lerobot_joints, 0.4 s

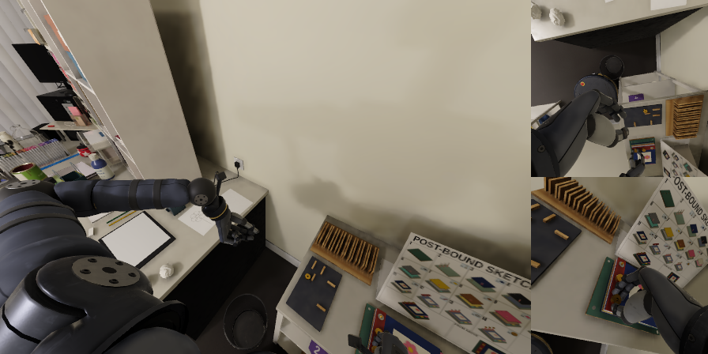R joints -10 38 -40 115 -15 -67 74, 353 -218 60, 0 0 -100, 96 -29 0, 12, tips 14 34 124, 24 62 125, 6 60 124, -10 40 63, -21 39 56. L joints 30 83 -48 132 83 -59 156, 388 235 305, 33 -81 -49, 19 -45 87, 17, tips 15 -31 125, 24 -62 126, 6 -63 125, -10 -40 66, -21 -39 60. Torso joints 867. Base. Camera 124 41 808, 67 37 -64, 48 -88 0
{"right_j1.pos": -10.5, "right_j2.pos": 38.3, "right_j3.pos": -40.3, "right_j4.pos": 115.1, "right_j5.pos": -15.3, "right_j6.pos": -67.2, "right_j7.pos": 73.8, "right_grip.pos": 12, "right_thumb_x.pos": 14.1, "right_thumb_y.pos": 33.8, "right_thumb_z.pos": 123.6, "right_index_x.pos": 24.4, "right_index_y.pos": 61.7, "right_index_z.pos": 125.0, "right_middle_x.pos": 6.0, "right_middle_y.pos": 59.6, "right_middle_z.pos": 124.4, "right_ring_x.pos": -9.9, "right_ring_y.pos": 39.9, "right_ring_z.pos": 62.6, "right_little_x.pos": -20.7, "right_little_y.pos": 38.9, "right_little_z.pos": 56.3, "left_j1.pos": 29.6, "left_j2.pos": 83.2, "left_j3.pos": -47.8, "left_j4.pos": 131.7, "left_j5.pos": 82.8, "left_j6.pos": -58.6, "left_j7.pos": 156.4, "left_grip.pos": 17, "left_thumb_x.pos": 14.8, "left_thumb_y.pos": -30.9, "left_thumb_z.pos": 124.6, "left_index_x.pos": 24.0, "left_index_y.pos": -62.3, "left_index_z.pos": 125.6, "left_middle_x.pos": 6.4, "left_middle_y.pos": -62.7, "left_middle_z.pos": 125.0, "left_ring_x.pos": -9.5, "left_ring_y.pos": -40.3, "left_ring_z.pos": 66.3, "left_little_x.pos": -21.0, "left_little_y.pos": -38.8, "left_little_z.pos": 59.9, "t1.pos": 866.5, "forward.pos": 0.0, "left.pos": 0.0, "turn_left.pos": 0.0}

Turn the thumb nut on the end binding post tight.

{"right_j1.pos": -10.8, "right_j2.pos": 25.3, "right_j3.pos": -35.8, "right_j4.pos": 112.0, "right_j5.pos": -23.6, "right_j6.pos": -83.9, "right_j7.pos": 85.4, "right_grip.pos": 0, "right_thumb_x.pos": 18.6, "right_thumb_y.pos": 60.4, "right_thumb_z.pos": 112.4, "right_index_x.pos": 21.2, "right_index_y.pos": 45.8, "right_index_z.pos": 120.0, "right_middle_x.pos": 5.2, "right_middle_y.pos": 47.5, "right_middle_z.pos": 118.7, "right_ring_x.pos": -9.8, "right_ring_y.pos": 40.0, "right_ring_z.pos": 58.5, "right_little_x.pos": -20.6, "right_little_y.pos": 39.7, "right_little_z.pos": 52.5, "left_j1.pos": 29.5, "left_j2.pos": 83.2, "left_j3.pos": -47.8, "left_j4.pos": 131.6, "left_j5.pos": 82.9, "left_j6.pos": -58.5, "left_j7.pos": 156.2, "left_grip.pos": 17, "left_thumb_x.pos": 15.5, "left_thumb_y.pos": -31.5, "left_thumb_z.pos": 123.8, "left_index_x.pos": 24.0, "left_index_y.pos": -62.2, "left_index_z.pos": 125.6, "left_middle_x.pos": 6.4, "left_middle_y.pos": -62.8, "left_middle_z.pos": 125.0, "left_ring_x.pos": -9.5, "left_ring_y.pos": -40.4, "left_ring_z.pos": 66.4, "left_little_x.pos": -20.8, "left_little_y.pos": -38.8, "left_little_z.pos": 59.9, "t1.pos": 867.0, "forward.pos": 0.0, "left.pos": -0.1, "turn_left.pos": 0.0}
